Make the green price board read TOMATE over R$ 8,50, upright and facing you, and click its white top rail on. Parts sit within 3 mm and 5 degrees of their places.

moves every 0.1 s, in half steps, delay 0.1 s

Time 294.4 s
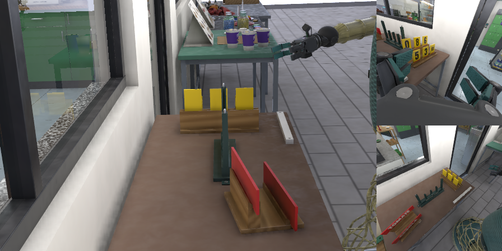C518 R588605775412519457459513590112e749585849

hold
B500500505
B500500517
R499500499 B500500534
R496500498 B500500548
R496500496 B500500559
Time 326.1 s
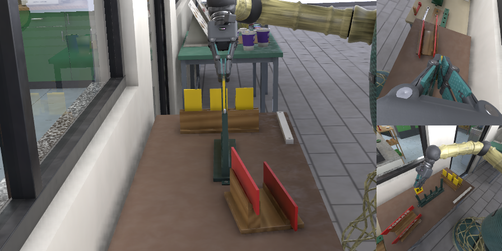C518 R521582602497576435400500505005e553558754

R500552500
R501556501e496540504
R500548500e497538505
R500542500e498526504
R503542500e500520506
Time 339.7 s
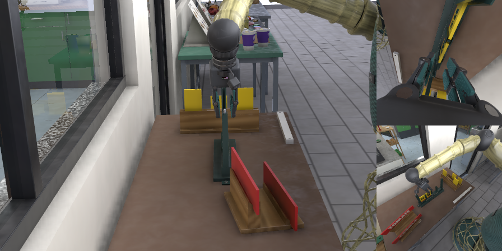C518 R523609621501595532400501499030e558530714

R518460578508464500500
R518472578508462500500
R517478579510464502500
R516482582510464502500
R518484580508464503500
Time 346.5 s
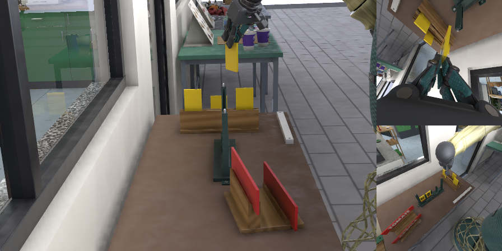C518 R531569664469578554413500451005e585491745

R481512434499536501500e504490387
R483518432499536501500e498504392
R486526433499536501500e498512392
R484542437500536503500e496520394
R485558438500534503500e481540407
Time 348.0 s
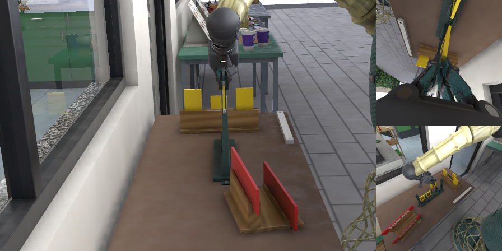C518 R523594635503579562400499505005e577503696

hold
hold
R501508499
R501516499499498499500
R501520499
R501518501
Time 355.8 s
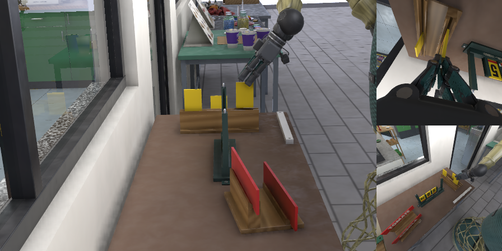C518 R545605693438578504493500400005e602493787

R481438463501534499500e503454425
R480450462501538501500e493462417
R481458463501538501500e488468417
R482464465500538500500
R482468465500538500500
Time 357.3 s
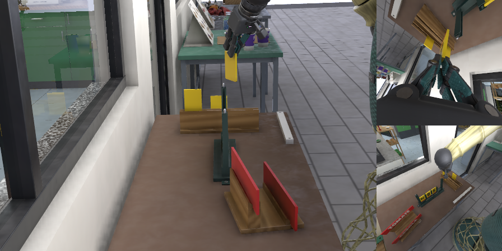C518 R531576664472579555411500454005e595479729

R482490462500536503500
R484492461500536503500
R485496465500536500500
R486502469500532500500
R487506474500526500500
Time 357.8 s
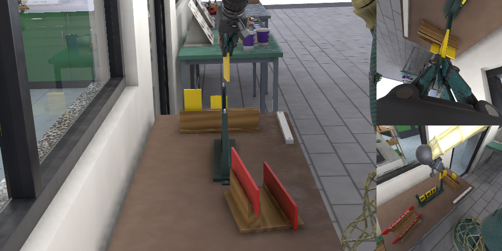C518 R527574654492579561401500488005e590484713

R491510481500518500500
R494510487500512500500
R496512493501508501500
R500512497
hold
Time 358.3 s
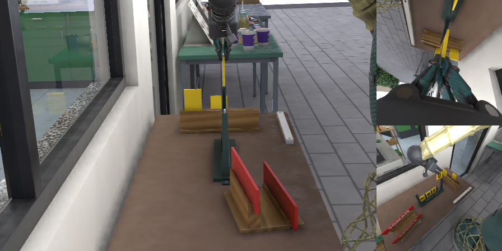C518 R524576649503579562400500504005e586489706

R500502500
hold
hold
hold
hold
R500508500497502500500
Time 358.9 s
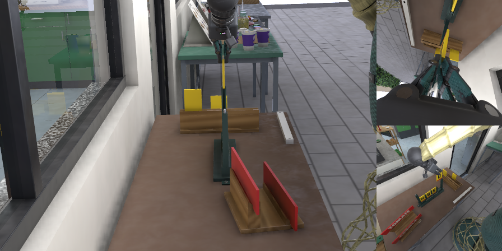C518 R524577649503578562400500505005e586490706

R500516500
R500520500
R501518499
R501522499
R501532501
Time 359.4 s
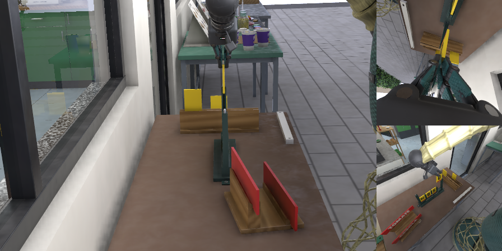C518 R524582649503579561400500506005e584491706

R501546501e491514492
R500554500e488518489
R500550497
R500544500
R501542501
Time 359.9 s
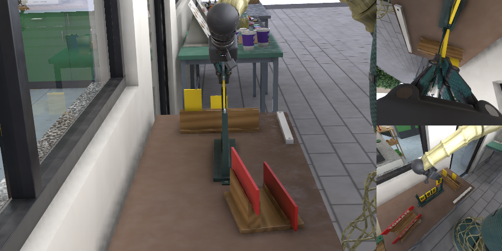C518 R524595648503579561400500506005e581495704

R501546501
R501556499
R501566499
R500566500
R501558501e485524486
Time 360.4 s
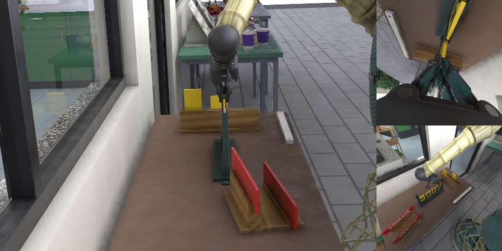C518 R524610649503579561400500505005e576502702

R501540499
R501524499
hold
R501504501
hold
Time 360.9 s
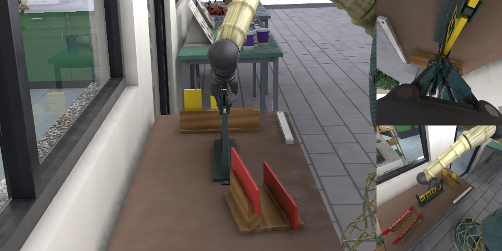C518 R524618649503579561400500505005e573506700

hold
R500500500500500500524
hold
hold
hold
R501488499
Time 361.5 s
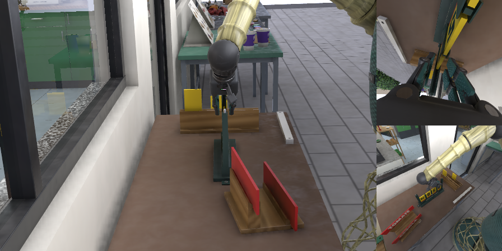C518 R524618649503579561400500505030e573506700

R502466496497500500500
R501448475490498501500
R503444441477498502500
R502450415469496501500
R503458404466496501500
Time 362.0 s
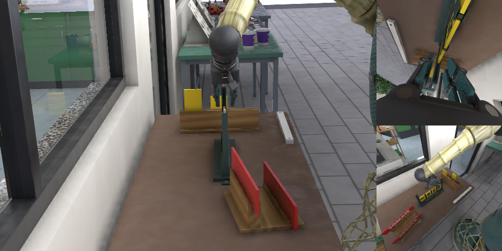C518 R525608642502584554400499504030e576502703

R503466401463496501500e500500508
R503468401460496501500e497502508
R504470403462496499500
R503474401462496499500
R503480401460494501500
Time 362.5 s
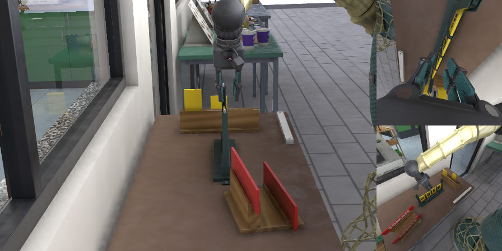C518 R526598616500597523400500500030e575503704

R503482401460494501500
R506484401462496499500e483526499
R504488400462496499500e482528495
R505490397460496498500e479536495
R504494400460496498500e476542494
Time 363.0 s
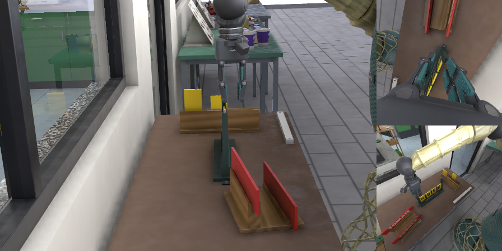C518 R526593589500599489400499496030e570509704

R504498403460494498500e475548493
R504502400460494498500
R506510398460496498500
R507520400460496498500
R506532404462496496500
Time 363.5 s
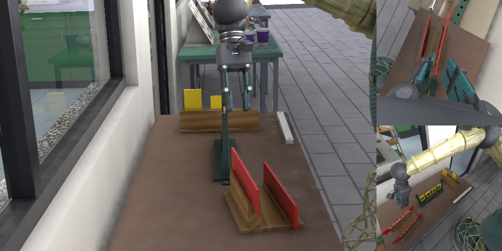C518 R528593562504590456400500491030e564523700

R505548412465496497500e470588476
R504558429470496497500e476582479
R504560453479498497500
R501554475487500501500
R501542489493500501500
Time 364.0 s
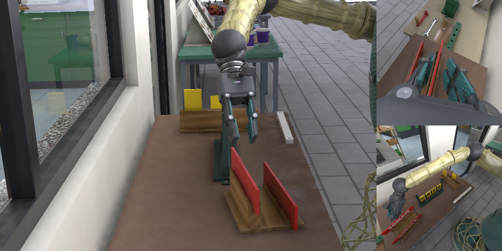C518 R528605541508574433401500487030e557544694

R503528495
R501516499
R501510499
R500508500
hold
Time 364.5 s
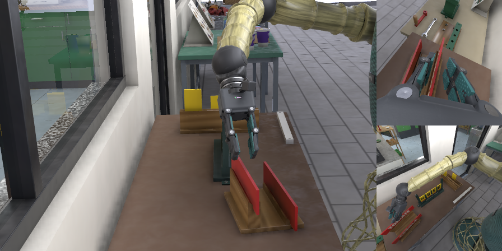C518 R528612540508572431401499487030e556550693

hold
hold
R501514499
R501528499
R501536499
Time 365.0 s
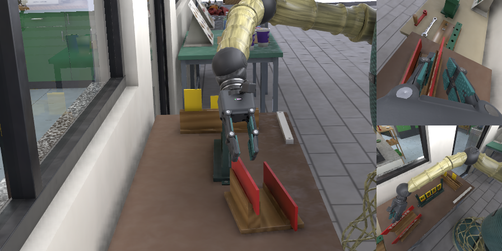C518 R528614540508572431401499487030e556551693

R500532500
R501526501
R500516500
R500508500
hold
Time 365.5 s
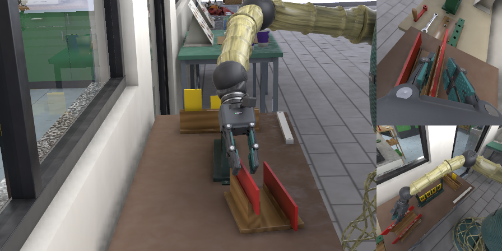C518 R528622539508572431401499487030e555555693

hold
hold
R500500500500500500470
hold
hold
hold
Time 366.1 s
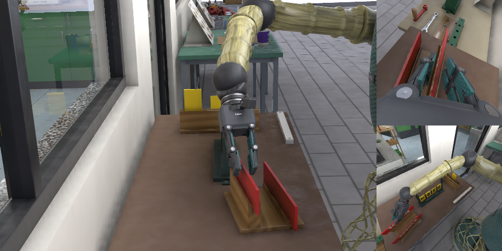C518 R528622539508572431401499487018e555556693

hold
hold
R500486500e503488500
R500464500e504476502
R501438501e507464507
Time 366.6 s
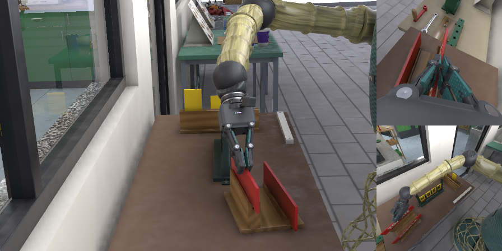C518 R528620539508572431401499488005e555555693

R501416507e508454512
R499402517e509446522
R498398531500502500500e508440533
R498404542e507444547
R494412556500502500500e507446558
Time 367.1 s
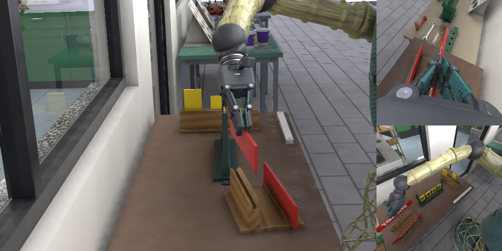C518 R528596544507572431401499489005e557541697

R495422569500504500500
R494430580500504497500
R495442588500504497500
R492452593500506500500e510462590
R491462599500506500500e513464593
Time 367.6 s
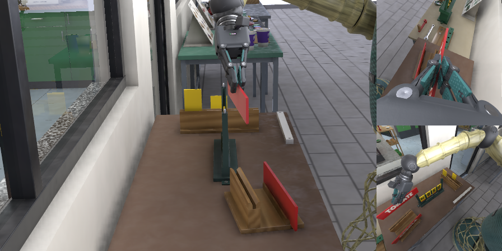C518 R527577565504572431400499493005e559528717

R493470603501504499500e514474597
R491482604501504499500e516482596
R490490606501506499500
R492498606501506499500
R492508606500506500500
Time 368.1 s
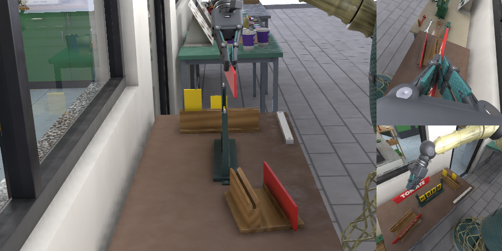C518 R525571593500572430400499499005e563520744

R493520603500506500500
R491532599501506499500e520510586
R494540583501504499500e517512570
R496542562501504499500
R498544542
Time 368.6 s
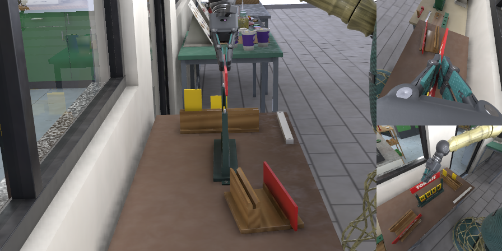C518 R523578619496572430400499504005e569522768

R497536524
R499528511
R501520504
R501510501
R500504500
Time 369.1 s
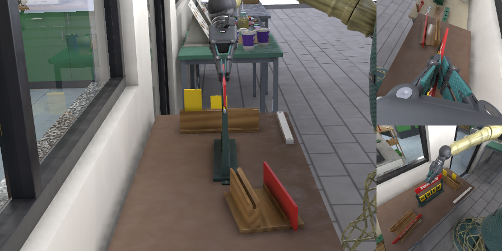C518 R523586624496572431400500505005e569526774

R500502500
hold
hold
hold
R501506499500502500500
R500514497
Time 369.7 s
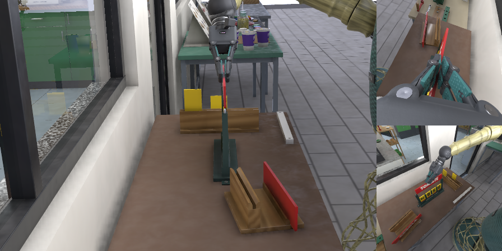C518 R523587624496572431400499505005e569527774

R500516497
R500516500
R501518501
R501522501
R500532500
